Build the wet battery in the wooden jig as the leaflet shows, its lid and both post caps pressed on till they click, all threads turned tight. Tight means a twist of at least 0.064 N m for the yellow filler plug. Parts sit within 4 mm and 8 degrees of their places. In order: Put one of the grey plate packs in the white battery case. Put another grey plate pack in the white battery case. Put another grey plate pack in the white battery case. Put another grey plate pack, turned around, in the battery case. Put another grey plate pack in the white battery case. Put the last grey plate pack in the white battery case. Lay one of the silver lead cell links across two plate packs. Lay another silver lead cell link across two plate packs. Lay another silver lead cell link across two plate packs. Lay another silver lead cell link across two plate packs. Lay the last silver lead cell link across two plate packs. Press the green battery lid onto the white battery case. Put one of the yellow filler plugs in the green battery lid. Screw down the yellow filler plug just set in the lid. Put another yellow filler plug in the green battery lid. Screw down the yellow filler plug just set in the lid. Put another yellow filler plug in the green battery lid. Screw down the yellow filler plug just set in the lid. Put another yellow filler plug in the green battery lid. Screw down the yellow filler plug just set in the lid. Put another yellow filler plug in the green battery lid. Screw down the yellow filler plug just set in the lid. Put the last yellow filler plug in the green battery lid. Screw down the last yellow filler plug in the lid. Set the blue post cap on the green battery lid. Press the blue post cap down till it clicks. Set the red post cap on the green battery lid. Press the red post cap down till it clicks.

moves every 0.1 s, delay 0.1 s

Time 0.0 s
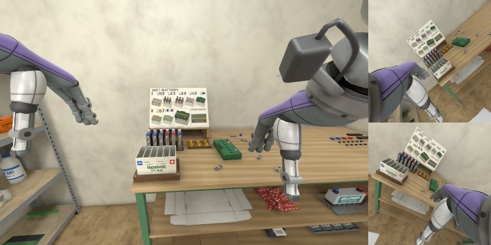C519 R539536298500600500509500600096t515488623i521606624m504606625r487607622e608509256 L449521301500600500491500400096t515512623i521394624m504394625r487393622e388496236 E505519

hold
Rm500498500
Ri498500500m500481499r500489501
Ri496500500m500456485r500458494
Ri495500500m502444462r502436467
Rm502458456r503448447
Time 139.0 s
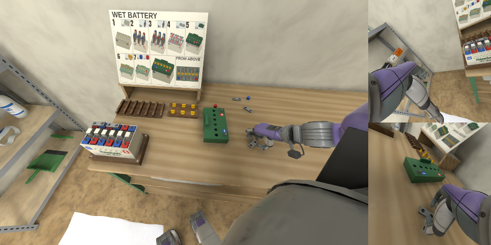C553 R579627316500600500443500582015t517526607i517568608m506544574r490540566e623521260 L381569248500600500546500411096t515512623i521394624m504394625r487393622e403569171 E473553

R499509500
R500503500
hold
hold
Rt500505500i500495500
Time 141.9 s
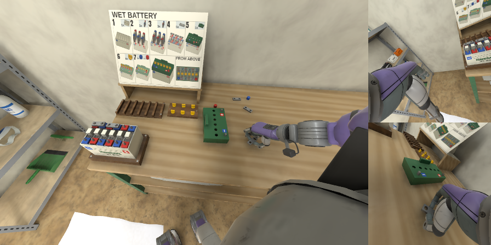C553 R575625318500600500445500583006t518532606i518561608m506545563r490542556e622522261 L381569248500600500546500411096t515512623i521394624m504394625r487393622e403569171 E473553

R459480518500506500500
R453485517500507500500
R450487516501507500500
R449488516501507500500
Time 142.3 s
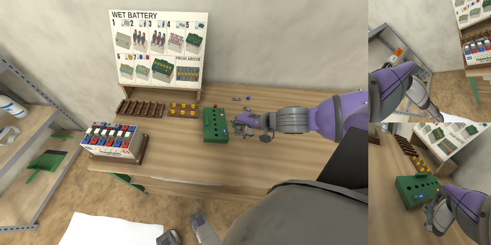C553 R557618325500600499454500589006t518532606i518561608m506545563r490542556e621524270 L381569248500600500546500411096t515512623i521394624m504394625r487393622e403569171 E473553

R450489514500507500500
R449489511500508500500
R447488508500508500500
R448488505500507500500
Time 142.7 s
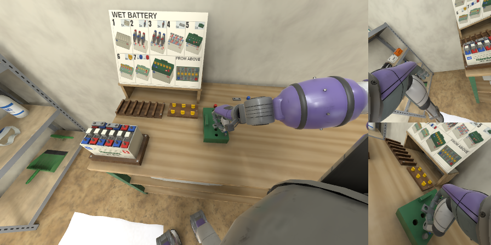C553 R536613331500600500464500593006t518532606i518561608m506545563r490542556e613532289 L381569248500600500546500411096t515512623i521394624m504394625r487393622e403569171 E473553

R447489501500507500500
R447489498501507500500e449511548
R448488495501507500500e444508544
R450488491500507499500e441508538
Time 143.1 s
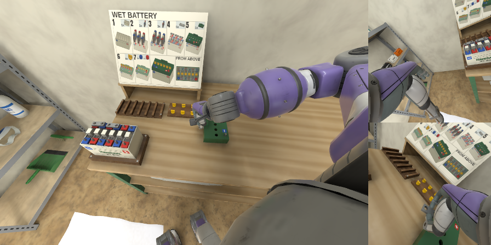C553 R513608331500600500474500596006t518532606i518561608m506545563r490542556e595538310 L381569248500600500546500411096t515512623i521394624m504394625r487393622e403569171 E473553

R449488488500508499500e436509533
R450487487500508500500e436507525
R450487486500508500500e434506519
R449487485500508500500e433505513
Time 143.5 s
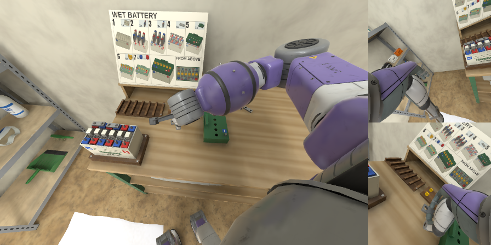C553 R491602326500600500486500599006t518532606i518561608m506545563r490542556e569541324 L381568248500600500546500411096t515512623i521394624m504394625r487393622e403569171 E473553

R449487487500508500500e435504506
R448486488500509500500e435500501
R449487490500509500500e437487498
R450487493500508501500e440473494
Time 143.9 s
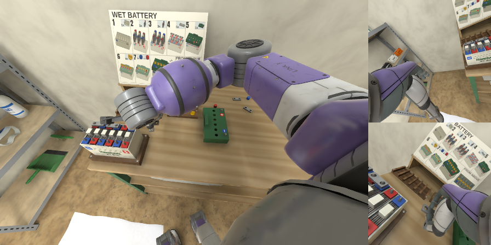C553 R470597321500600500499500600006t518532606i518561608m506545563r490542556e541542328 L381569248500600500546500411096t515512623i521394624m504394625r487393622e403569171 E473553

R454488495500507501500e447468491
R461491497500506500500e457479489
R472496498500504500500e471493490
R483502499500502501500
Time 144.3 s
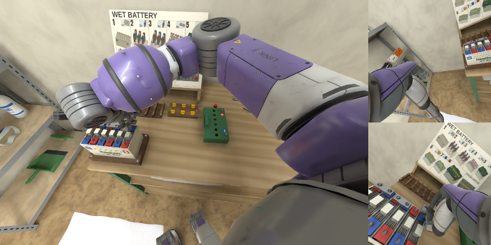C553 R452593319501600500509500600006t518532606i518561608m506545563r490542556e518532325 L381568248500600500546500411096t515512623i521394624m504394625r487393622e403569171 E473553

R492506500501501501500
R498508500
R500506500500500500500
hold
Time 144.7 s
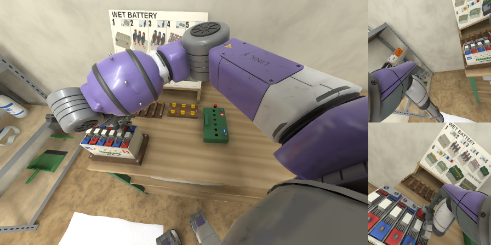C553 R448595319500600500510500599006t518532606i518561608m506545563r490542556e513533323 L381568248500600500546500411096t515512623i521394624m504394625r487393622e403569171 E473553

hold
hold
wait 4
R500501500500502500500
R501502499500504500500
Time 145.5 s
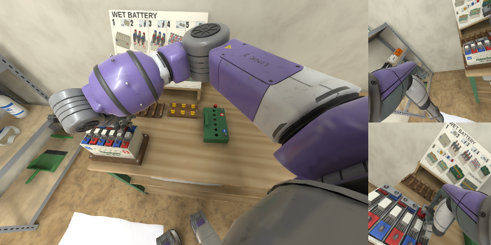C553 R448595319500600500511500599006t518532606i518561608m506545563r490542556e514533323 L381568248500600500546500411096t515512623i521394624m504394625r487393622e403569171 E473553

R501503498500504500500
R501504499500503500500
R501505499500502500500
R501504499500502500500
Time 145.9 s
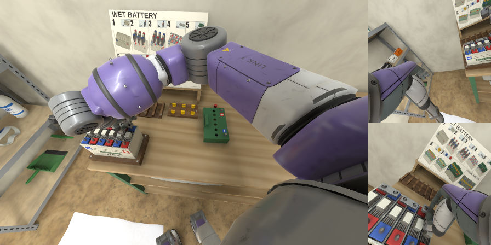C553 R449597319500600500516500599006t518532606i518561608m506545563r490542556e513535322 L381568248500600500546500411096t515512623i521394624m504394625r487393622e403569171 E473553

R500502500
hold
hold
Rt499502499r500501500
Rt499501499i500498499
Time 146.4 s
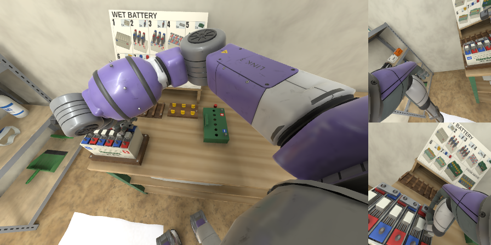C553 R449598318500600500517500598006t518532606i518561608m506545563r490542556e512536322 L381568248500600500546500411096t515512623i521394624m504394625r487393622e403569171 E473553

Rt500499500i500501500r500499500
Rr500499500
Rt501498501i500502500
Rt500497501i500502500
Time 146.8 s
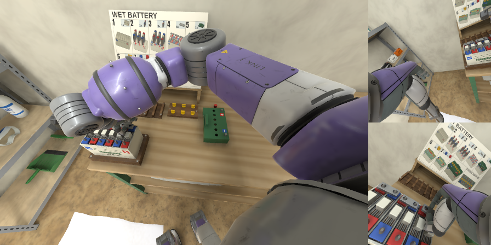C553 R449598318500600500517500599008t517531607i518562608m506545563r490542556e512536322 L381568248500600500546500411096t515512623i521394624m504394625r487393622e403569171 E473553

Rt500494502i499506500m500499504r500499503
Rt499495501m500498507r500499505
Rm500499508r500500507
Rt500498499m500500506r500499506
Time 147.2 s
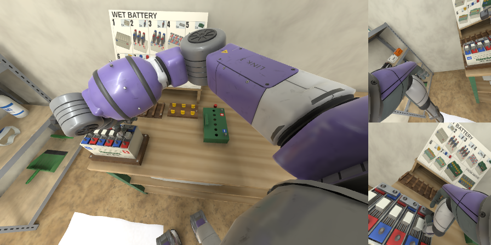C553 R449598318500600500517500599014t517526608i517567608m506544566r490541558e512536322 L381568248500600500546500411096t515512623i521394624m504394625r487393622e403569171 E473553

Rt500498498m500500505r500499505
R500497500m500500503
R502493501
R508489505t500501500
